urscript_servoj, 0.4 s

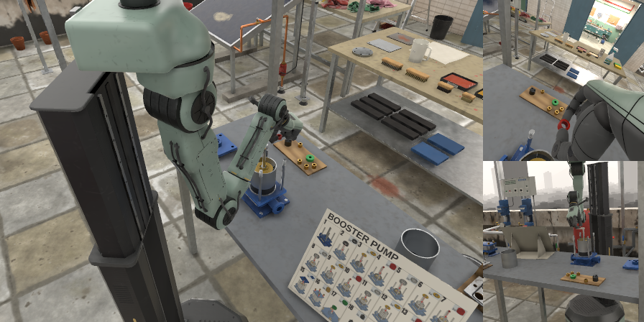R joints -57 6 127 2 -95 22, 315 432 271, -18 18 -97, 76 64 -2, 7, tips 22 37 128, 24 72 130, 8 54 76, -13 52 68. Torso joints 822. Base. Camera 238 -606 1049, -5 76 -65, 100 6 0
servoj([-0.9887, 0.1008, 2.2205, 0.0326, -1.6531, 0.3922])
rq_move(240)
set_thumb([0.022, 0.037, 0.128])
set_index([0.024, 0.072, 0.130])
set_middle([0.008, 0.054, 0.076])
set_ring([-0.013, 0.052, 0.068])
set_torso([0.822])
set_base([0.000, 0.000, 0.0000])

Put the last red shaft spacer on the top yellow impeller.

servoj([-1.1560, -0.0450, 2.3716, -0.1959, -1.6944, 0.6760])
rq_move(255)
set_thumb([0.023, 0.043, 0.126])
set_index([0.025, 0.066, 0.127])
set_base([0.000, 0.000, 0.0004])
